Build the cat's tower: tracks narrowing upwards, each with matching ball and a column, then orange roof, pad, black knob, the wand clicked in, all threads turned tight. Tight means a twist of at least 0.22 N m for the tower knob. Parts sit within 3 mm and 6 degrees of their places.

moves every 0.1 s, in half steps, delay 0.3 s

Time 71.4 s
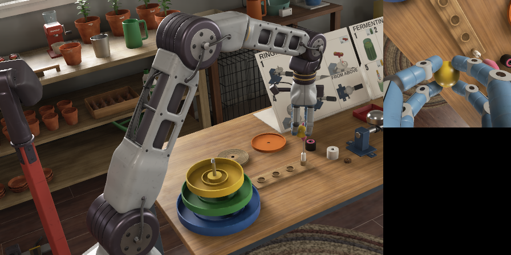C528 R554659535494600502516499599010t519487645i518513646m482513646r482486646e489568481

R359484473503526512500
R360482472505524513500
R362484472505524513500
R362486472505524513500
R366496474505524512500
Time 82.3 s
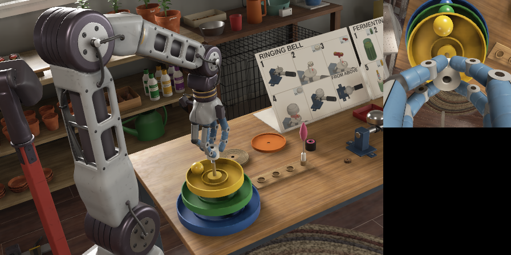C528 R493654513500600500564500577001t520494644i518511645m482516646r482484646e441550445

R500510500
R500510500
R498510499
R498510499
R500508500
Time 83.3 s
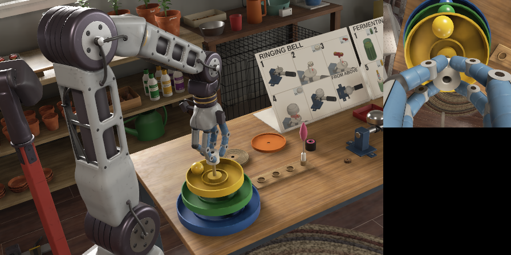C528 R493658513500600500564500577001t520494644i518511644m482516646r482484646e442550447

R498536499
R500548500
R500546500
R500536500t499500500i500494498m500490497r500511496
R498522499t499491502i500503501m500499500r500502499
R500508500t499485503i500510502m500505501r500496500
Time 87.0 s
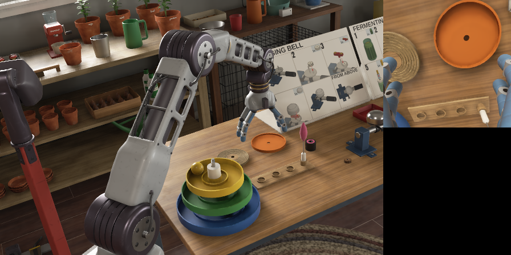C528 R536686585500600500597501525126t518428647i518572647m482572647r482428647e486585511

R510508516
hold
R500500500503500499500
R500500500
hold
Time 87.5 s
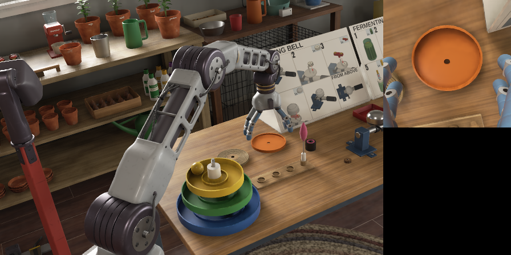C528 R541691594500600499598501517126t518428647i518572647m482572647r482428647e492599520

R500502500
R500516500
R500530500
R500542500
R500542500t500501500i500499500r500501500
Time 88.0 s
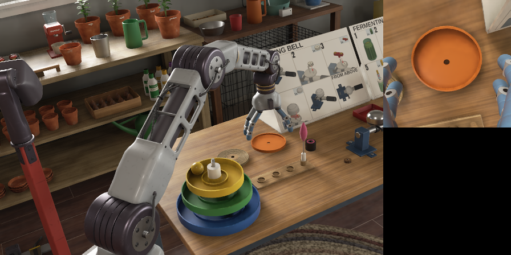C528 R541691594500600500598500517126t518428647i518572647m482572647r482428647e492598519

R500534500t500505500i500496500m500496500r500504500
R500520500
R500508500i500496499m500497499r500504499
Rt500503499i500496499m500497499r500504499
Rt500502500i500496500m500497500r500504500
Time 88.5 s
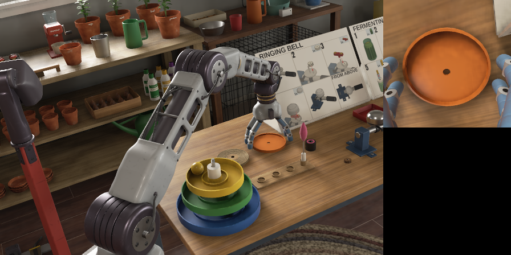C528 R541700594500600500598500517125t518430647i518571647m482571647r482429647e493602521

R500500500t500502500i500495500m500496500r500505500
Rt500503500i500495500m500495500r500506500
Ri500499500r500501500
Rt500501500i500498501m500499500r500502501
R500500500t500504501i500489502m500491502r500511502
Rt500510503i500480503m500482503r500521503
Rt500515502i500474502m500476503r500526502
R499496497r500526502
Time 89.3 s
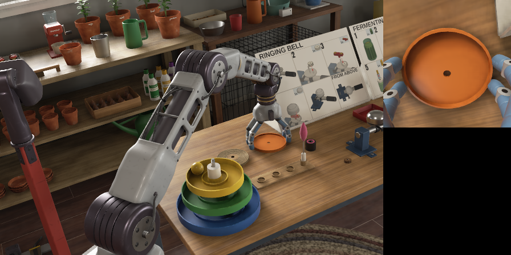C528 R541701594500600500598500517112t518436646i518564646m482564646r482436646e493602521

R494478490500498500500i500476502
R485454475500494500500
R467434448500486500500
R452426421500480500500
R441424402500476500500
R437428396497474501500
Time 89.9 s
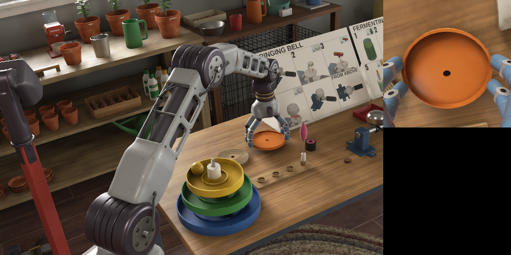C528 R539695591500600500598500520109t519437647i518562647m482562647r482437646e492598519

R436430395497474501500
R436430395497474501500
R437430393499474502500
R437430393499474502500
R436430395497474501500
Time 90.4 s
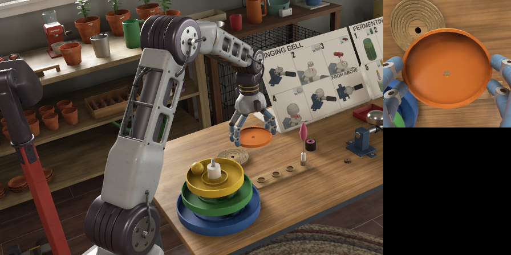C528 R526679569500600500592499539109t519437647i518562647m482562647r482437646e479572499

R436430395497474501500
R435436392497474501500
R436446391499472502500
R434466394499472502500
R439486401497476501500
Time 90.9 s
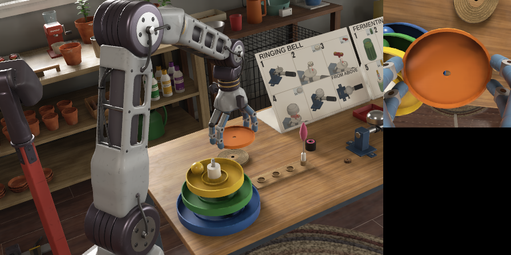C528 R510661542501600500581499559109t519437647i518562647m482562647r482437646e461556473

R453504423497482501500
R470512447497486501500
R485514475
R494512490
hold
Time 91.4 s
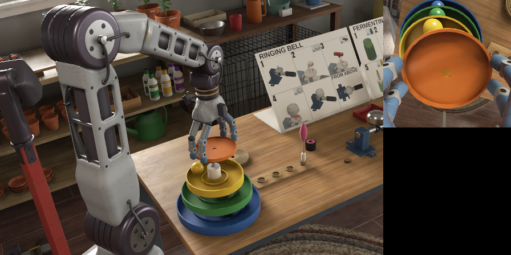C528 R495654517501600500567499574109t519437647i518562647m482562647r482437646e443550448

R500502500
hold
hold
R500500500
R500504500502500501500
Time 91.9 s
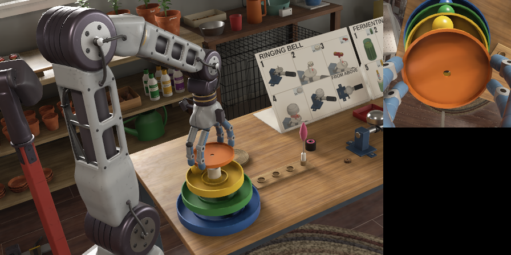C528 R493657513500600500564500577109t519437647i518562647m482562647r482437646e442550446

R499508497
R499510497
R500510500
R500510500
R500510500
R500510500
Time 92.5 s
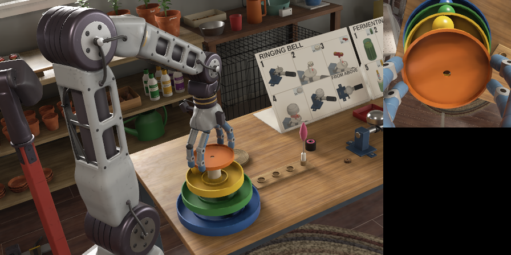C528 R493658513500600500564500577109t519437647i518562647m482562647r482437646e442550447

R500510500
R500506500
hold
hold
hold
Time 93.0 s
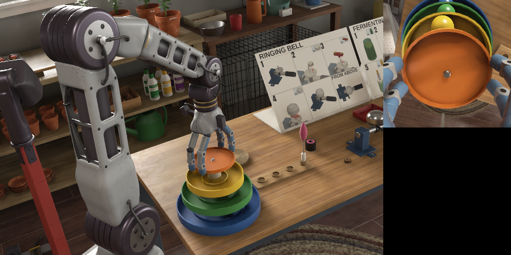C528 R493661513500600500564500577108t519437647i518562647m482562647r482437646e443550448

R500510500
R498518499t499510502i501483502m501483502r501520502
R498520499t500503501i500494501m500494501r500507501
R499512502t500499500i500501500m500501500r500499500
R499508502
Rt500499500r500499500
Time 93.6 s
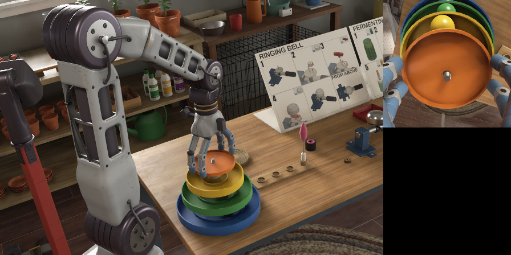C528 R493663513500600500564500577109t519437647i518562647m482563647r482437646e444550449

Ri500501500m500501500
Rt500497500i500503500m500503500r500497500
Ri500504500m500504500r500497500
Ri500502500m500502500
Ri500501500
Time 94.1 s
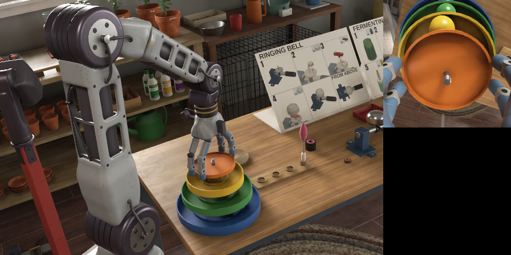C528 R493664513500600500564500577113t519435647i518564647m482565647r482435646e445551450

hold
R502496501t500501500i500499500m500499500r500501501
R504476511
R507454526
R517450566r500501500
R526462602
R532490629
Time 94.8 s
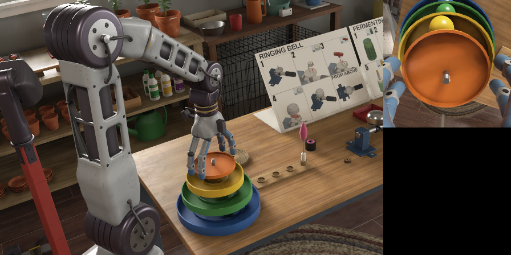C528 R493663514500600500564500577118t519433647i518567647m482567647r482432647e444551449

R534512635
R534548630
R531574618
R529596605
R524606596
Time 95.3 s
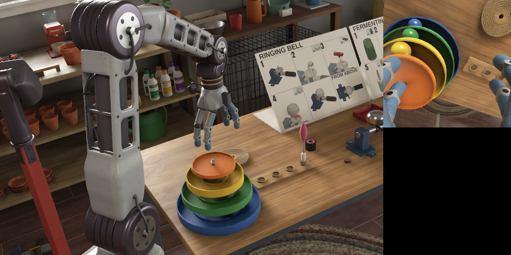C528 R499656539500600500564500577117t519433647i518566647m482567647r482433647e454553466

R522608587
R521600579
R517578562
R512554544501500498500
R507526521
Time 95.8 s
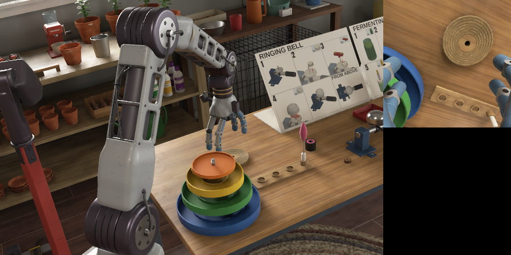C528 R506679566499600499564501577117t519433647i518566647m482567647r482433647e468566495

hold
hold
hold
R501516498
R502530496
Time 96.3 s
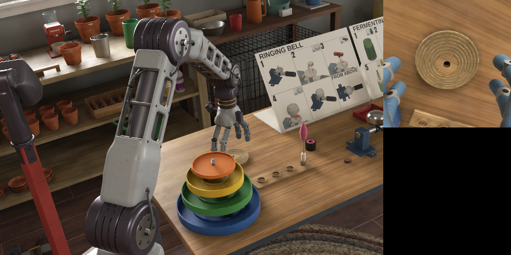C528 R508691576500600499564501577117t519433647i518566647m482567647r482433647e473575506

R502542496
R501540498t500501500i500498500m500498500r500502500
R500532500t500504500i500495500m500495500r500505500
R500518500i500495500r500505500
R500508500t500503500i500495500m500495500r500505500
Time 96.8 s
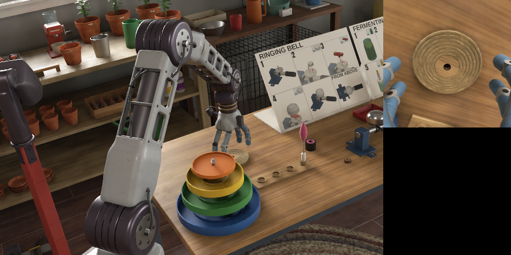C528 R509696575500600500564500577117t519433647i518566647m482567647r482433647e474576508

R500504500t500502500i500495500m500496500r500505500
Rt500502500i500495500m500495500r500505500
R500502500t500503500i500495500m500495500r500505500
Rt500503500i500495500m500495500r500505500
Rt500503500i500499500m500495500r500499500
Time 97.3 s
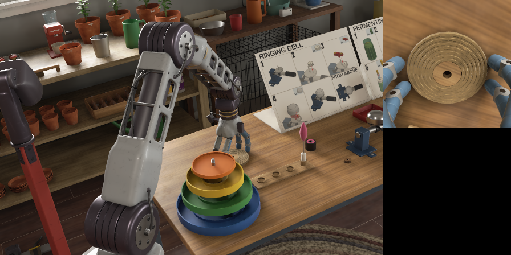C528 R509701575500600500564500577106t519438647i518560647m482560647r482440647e475578510

Rt500503499i500501500m500501500r500499500
Rt500501500i500496501m500497501r500505501
Rt500506501i500488501m500489501r500513501
Rt500511502i500480501m500480501r500519501
R500496500t500512501i500479500m500480500r500520500
R497472492r500520500
R494442479i500481500
R489408454
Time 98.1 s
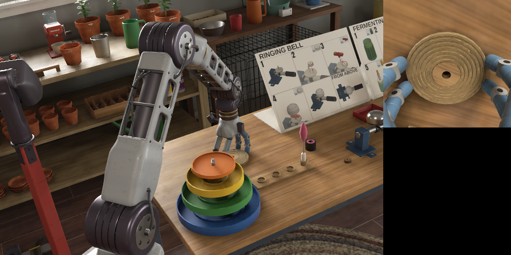C528 R509701575500600500564500577097t519443647i518555647m482555647r482443647e475579510

R482392431
R479380416
R477384411
R475386405
R473394400
